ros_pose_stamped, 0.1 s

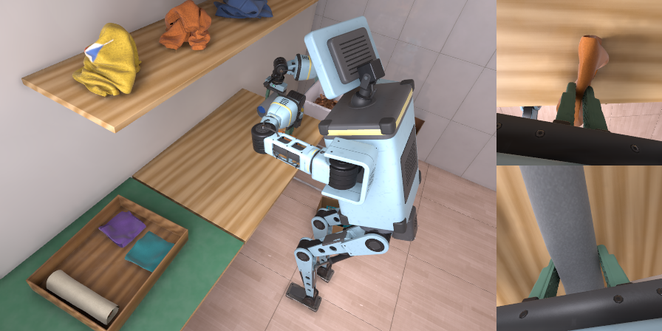R 596 -338 129, 7 0 -100, 100 0 7, 50. L 395 -137 122, -1 -6 -100, -22 -97 6, 11. Base. Camera -7 1126 1149, 31 -65 -69, -85 -51 10
right_pose: {position: {x: 0.5963, y: -0.3383, z: 0.1292}, orientation: {x: 0.707, y: 0.707, z: 0.024, w: 0.024}}
right_gripper: {position: 0.0498}
left_pose: {position: {x: 0.3950, y: -0.1374, z: 0.1216}, orientation: {x: 0.993, y: -0.113, z: -0.001, w: 0.030}}
left_gripper: {position: 0.0114}
base: {forward: 0.0000, left: 0.0000, turn_left: 0.000}

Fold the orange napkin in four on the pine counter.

right_pose: {position: {x: 0.5943, y: -0.3383, z: 0.1412}, orientation: {x: 0.707, y: 0.707, z: 0.024, w: 0.023}}
right_gripper: {position: 0.0441}
left_pose: {position: {x: 0.3951, y: -0.1389, z: 0.1334}, orientation: {x: 0.993, y: -0.113, z: 0.000, w: 0.026}}
left_gripper: {position: 0.0063}
base: {forward: 0.0000, left: 0.0001, turn_left: 0.000}
